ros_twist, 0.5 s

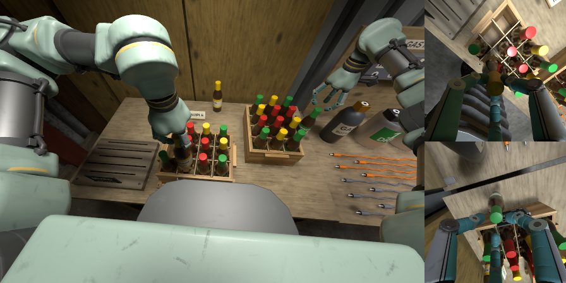R 611 -432 225, 0 0 -100, -70 71 0, 42, tips 0 -29 146, 25 14 147, -25 15 147. L 331 119 294, 10 2 -99, 97 -23 9, 20, tips 0 18 145, 18 -10 145, -13 -8 144. Base. Camera 99 4 628, 57 4 -82, 7 -100 0

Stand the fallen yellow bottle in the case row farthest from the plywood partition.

right_twist: {linear: {x: 0.000, y: 0.000, z: 0.000}, angular: {x: 0.00, y: 0.00, z: 0.00}}
right_gripper: {position: 0.042}
right_thumb: {thumb_x: 0.000, thumb_y: 0.000, thumb_z: 0.000}
right_index: {index_x: 0.000, index_y: 0.000, index_z: 0.000}
right_middle: {middle_x: 0.000, middle_y: 0.000, middle_z: 0.000}
left_twist: {linear: {x: -0.001, y: 0.002, z: -0.034}, angular: {x: 0.00, y: -0.03, z: 0.00}}
left_gripper: {position: 0.005}
left_thumb: {thumb_x: 0.000, thumb_y: 0.000, thumb_z: 0.002}
left_index: {index_x: 0.000, index_y: 0.001, index_z: 0.000}
left_middle: {middle_x: -0.002, middle_y: -0.001, middle_z: 0.001}
cmd_vel: {linear: {x: 0.000, y: 0.000}, angular: {z: 0.000}}
